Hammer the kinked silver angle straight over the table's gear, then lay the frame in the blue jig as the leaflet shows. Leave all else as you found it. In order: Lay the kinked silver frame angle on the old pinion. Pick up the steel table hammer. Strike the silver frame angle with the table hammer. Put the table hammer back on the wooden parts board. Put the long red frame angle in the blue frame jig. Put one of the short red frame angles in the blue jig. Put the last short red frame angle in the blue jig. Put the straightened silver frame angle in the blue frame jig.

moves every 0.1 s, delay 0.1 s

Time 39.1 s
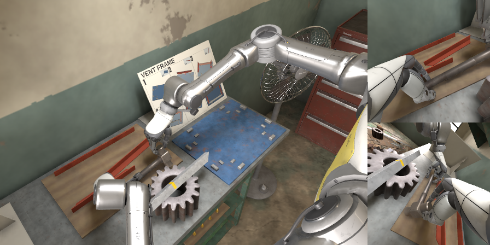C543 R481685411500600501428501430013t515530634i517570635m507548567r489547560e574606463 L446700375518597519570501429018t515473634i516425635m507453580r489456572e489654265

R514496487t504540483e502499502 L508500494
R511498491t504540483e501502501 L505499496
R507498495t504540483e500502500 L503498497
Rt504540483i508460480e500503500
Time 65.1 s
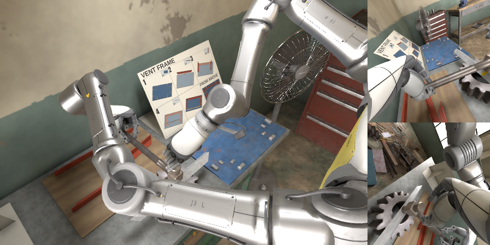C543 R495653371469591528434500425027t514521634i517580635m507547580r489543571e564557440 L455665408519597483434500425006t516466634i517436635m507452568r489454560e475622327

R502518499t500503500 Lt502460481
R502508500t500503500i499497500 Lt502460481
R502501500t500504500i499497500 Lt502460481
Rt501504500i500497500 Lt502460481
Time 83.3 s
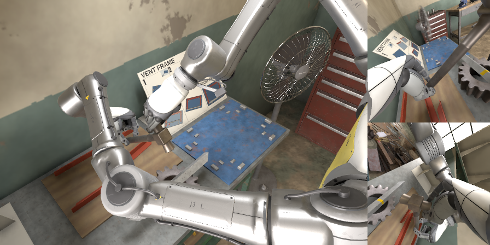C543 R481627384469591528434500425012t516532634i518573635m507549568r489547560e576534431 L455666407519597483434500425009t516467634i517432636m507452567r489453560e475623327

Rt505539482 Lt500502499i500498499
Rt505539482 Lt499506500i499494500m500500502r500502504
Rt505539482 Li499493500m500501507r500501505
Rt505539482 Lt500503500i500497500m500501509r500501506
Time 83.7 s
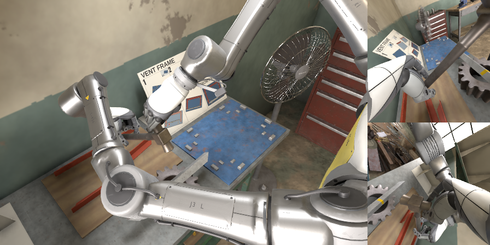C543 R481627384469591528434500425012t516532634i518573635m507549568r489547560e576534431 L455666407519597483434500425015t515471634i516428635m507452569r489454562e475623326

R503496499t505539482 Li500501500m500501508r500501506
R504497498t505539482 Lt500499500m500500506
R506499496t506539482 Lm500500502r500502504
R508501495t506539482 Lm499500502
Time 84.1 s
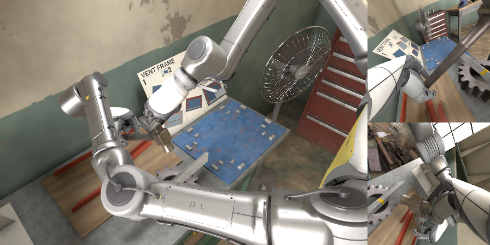C543 R482628383469591528434500425012t516532634i518573635m507549568r489547560e576534430 L455666407519597483434500425016t515472634i516427635m507453579r489456569e475623326

R508501495t506539482
R507499495t506539482
R506498496t506539482
Rt506539482 L503498499
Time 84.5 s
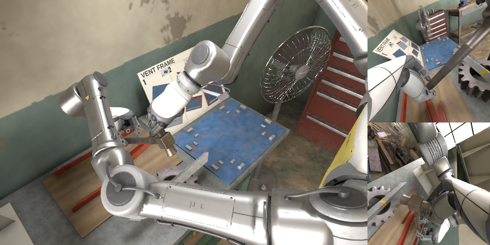C543 R484629381468591528434500425012t516532634i518573635m507549568r489547560e575535432 L455666407519597483434500425015t515471634i516427635m506453580r489457571e475623326

Rt506539482
R503496500t506539482
Rt506539482
Rt506539482
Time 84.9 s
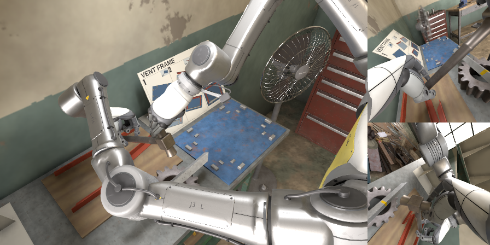C543 R484630381469591528434500425012t516532634i518573635m507549568r489547560e575535432 L455666407519597483434500425015t515471634i516427635m506453580r489457571e475623326

Rt506539482
Rt506539482
R502497500t506539482
R502498500t506539482
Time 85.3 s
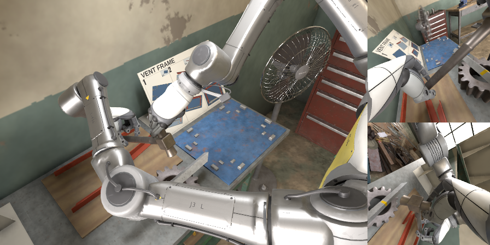C543 R484630381469591528434500425012t516532634i518573635m507549568r489547560e575536432 L455666407519597483434500425015t515471634i516427635m506453580r489457571e475623326

R502499500t506539482
R502498500t506539482
R502497500t506539482
R502497500t506539482
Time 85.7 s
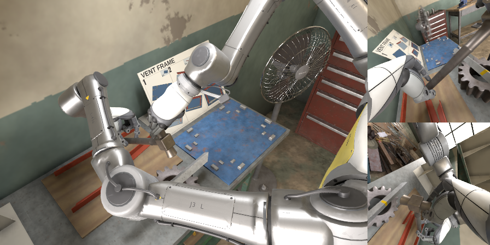C543 R483631381469591528434500425012t516532634i518573635m507549568r489547560e574536433 L455666407519597483434500425015t515471634i516427635m506453580r489457571e475623326

Rt506539482
Rt506539482
Rt506539482
Rt506539482
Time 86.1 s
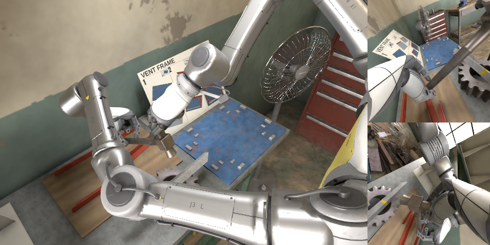C543 R483631382469591528434500425012t516532634i518573635m507549568r489547560e574537433 L455666407519597483434500425015t515471634i516427635m506453580r489457571e475623326

Rt506539482
R503495500t507539482
Rt507539482
R502496501t507539482
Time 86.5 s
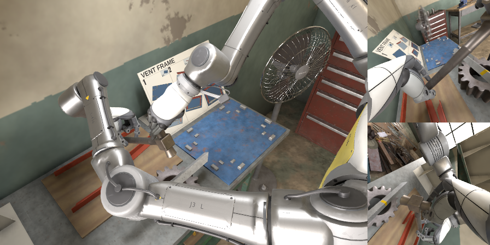C543 R483631382468591528434500425012t516532634i518573635m507549568r489547560e574536433 L455666407519597483434500425015t515471634i516427635m506453580r489457571e475623326

Rt507539482
R502496500t507539482
Rt507539482
Rt507539482
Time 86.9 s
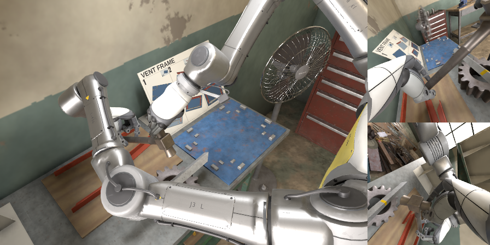C543 R483631382469591528434500425012t516532634i518573635m507549568r489547560e574536433 L455666407519597483434500425015t515471634i516427635m506453580r489457571e475623326

Rt507539482
R502496500
Lt500501500
Lt500498500i500503500
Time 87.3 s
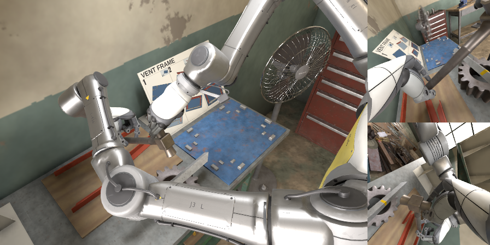C543 R483631382469591528434500425012t516532634i518573635m507549568r489547560e574536433 L455666407519597483434500425015t515471634i516427635m506453580r489457571e475623326

Lt501497500i500505500
hold
Lt500497501i500505500
Lt500497501i500505500
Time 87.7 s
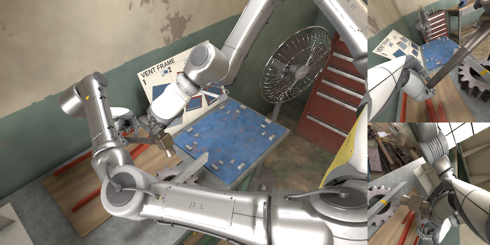C543 R483631382469591528434500425012t516532634i518573635m507549568r489547560e574536433 L455666407519597483434500425010t515469634i517431635m506453580r489457571e475623326

Lt500497500i500505500
Li500503499
Lt502482494i503518493m500500498r500499498
Lt504467486i506531485m500500496r500500497
Lt505459480i508538479r500500497
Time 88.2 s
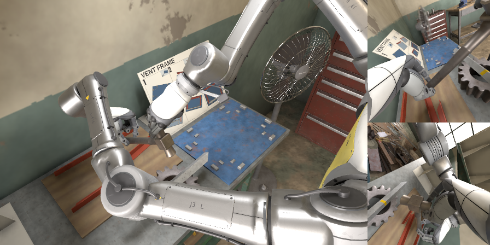C543 R483631382468591528434500425012t516532634i518573635m507549568r489547560e574537433 L455666407519597483434500425006t516466634i517435635m506453579r489456570e475623326

Lt505461481m500500497r500500497
Lt505461481i508538479m500500497r500500497
Lt505461481m500500497r500500497
Lt505461481m500500497r500499497
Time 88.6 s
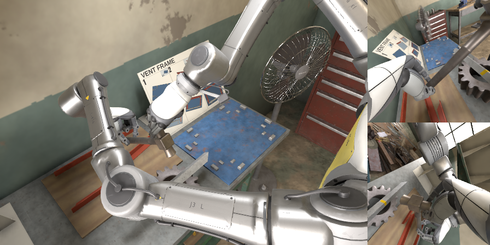C543 R483631382468591528434500425012t516532634i518573635m507549568r489547560e574537433 L455666407519597483434500425005t516465634i517435635m507453574r489457565e475623326

Lt505461481m500500497r500499497
Lt505461481m500500497r500499497
Lt505461481m500500497
Lt505461481m500500497r500499498
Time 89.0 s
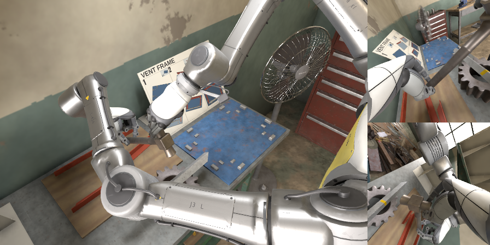C543 R483631382468591528434500425012t516532634i518573635m507549568r489547560e574537433 L455666407519597483434500425005t516465634i517435635m507453571r489455562e475623326

Lt505461481m500499498
R497488505 Lt505461481m500499498r500498499
R487477515 L502497500t505461481
R470467529 L502496501t504461481
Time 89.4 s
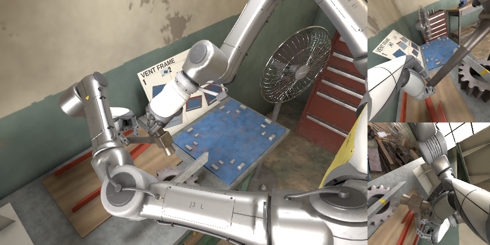C543 R481629384469591528434500425012t516532634i518573635m507549568r489547560e575536432 L455666407519597483434500425006t516465634i517435635m507452568r489454560e475623326

R455461542 Lt504461481
R451465546e482490444 L502496500t504461481
R459476538e476508464 L502495499t504461481
R476488525e481513484 Lt504461481
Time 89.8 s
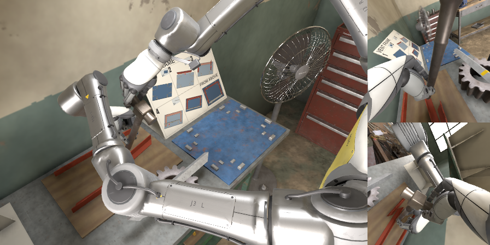C543 R463616399469591527434500425012t516532634i518573635m507549568r489547560e573527414 L455665407519597483434500425006t516465634i517435635m507452567r489453560e475622327

R492493512e489508495 Lt504461481
Re494504499 Lt504461481
Lt504461481
Rt508537483i506462482 Lt504461481
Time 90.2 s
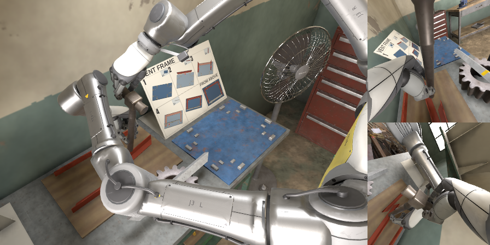C543 R459615404469591527434500425012t516532634i518573635m507549568r489547560e570529410 L455665407519597483434500425006t516465634i517435635m507452567r489453560e475622327

R501499500t504519494i502480494 Lt504461481
Rt500501500i501500500 Lt504461481
Rt500499500i501501500 Lt504461481
Lt504461481
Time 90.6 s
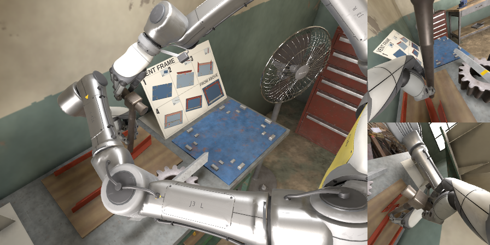C543 R458615404468591528434500425015t515530634i518575635m507549568r489547560e569529410 L455666407520597483434500425006t516465634i517435635m507452567r489453560e475623327

Ri500500499 Lt504461481
R504499499t500498500i500502500m500499502r500499502 Lt504461481
Rt499492500i500507501m500499506r500498505 Lt504461481
Rt498489500i499510501m500498508r500499506 Lt504461481
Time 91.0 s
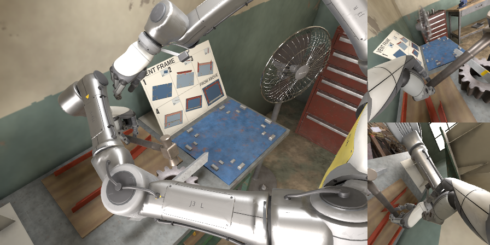C543 R459614403468591528434500425018t515528634i518577635m507548571r489546563e570529410 L455665407519597483434500425006t516465634i517435635m507452567r489453560e475622327

R513507491t498490500i499509500m499499508r500499506 Lt504461481
R532514474m499500506r500499505 Lt504461481
R548517460i499501500r500498504 Lt504461481
R553516455i500499500 Lt504461481
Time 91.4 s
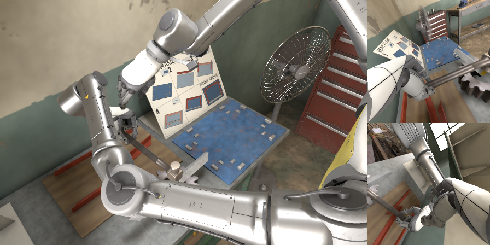C543 R467618397468591528434500425032t513518634i517586635m506547579r489544569e573528414 L455665407519597483434500425006t516465634i517435635m507452567r489453560e475622327

R552517455i500498500 Lt504461481
R549519456m500500501 Lt504461481
R542527463 Lt504461481
R532537472 Lt504461481
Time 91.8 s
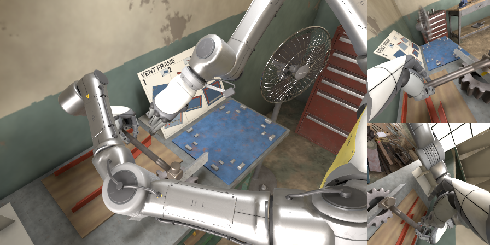C543 R489628377468590529434500425032t513518634i516584636m506547580r489543571e577534432 L455665407519597483434500425006t516465634i517435635m507452567r489453560e475622327

R520550483e473545518 Lt504461481
R510560493 Lt504461481
R504548498 Lt504461481
R502523500 Lt504461481
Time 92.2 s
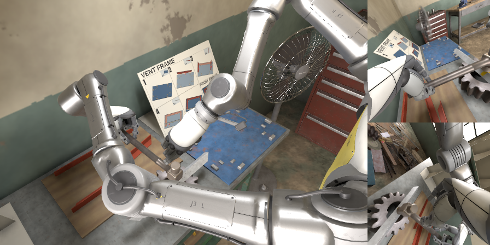C543 R494649372468591528434500425032t513518634i516584636m506547580r489543571e566554439 L455665407519597483434500425006t516465634i517435635m507452567r489453560e475622327

Lt504461481
Lt504461481
Lt504461481
R501505501t501503500i500496500 Lt504461481
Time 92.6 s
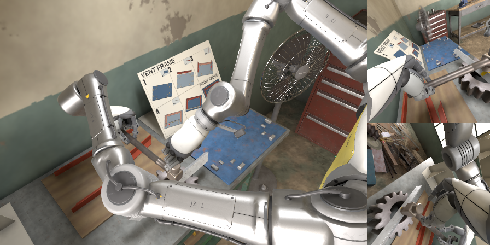C543 R495650372468591528434500425032t513518634i516584636m506547580r489543571e565555440 L455665407519597483434500425006t516465634i517435635m507452567r489453560e475622327

R500513502t501504500i500495500 Lt504461481
R501520502t501504500i500495500 Lt504461481
R501523501t501504500i500495500 Lt504461481
R502518500t501504500i500495500 Lt504461481
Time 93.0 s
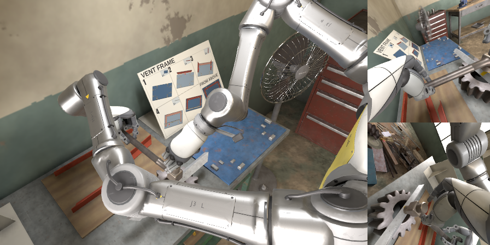C543 R494657372468591528434500425025t514522634i517579636m506547580r489543571e563560441 L455665407519597483434500425006t516465634i517435635m507452567r489453560e475622327

R502508500t501504500i500495500 Lt504461481
Rt501504500i500495500 Lt504461481
Rt501504500i500495500 Lt504461481
Rt501504500i500494500 Lt504461481
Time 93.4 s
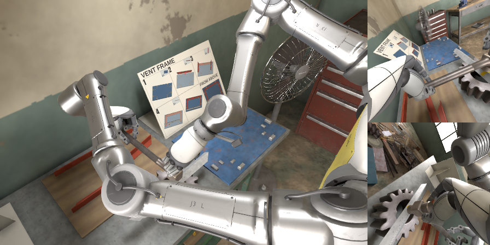C543 R494660372468591528434500425017t515527634i517573636m506547580r489543571e562566442 L455665407519597483434500425006t516465634i517435635m507452567r489453560e475622327

Rt500504500i499499499 Lt504461481
Rt501508498i501490497m500500499 Lt504461481
Rt502524492i504475491m500500497r500501498 Lt504461481
Rt504537485i507462483m500500496r500500497 Lt504461481
Rt505539483i507460481r500500497 Lt504461481
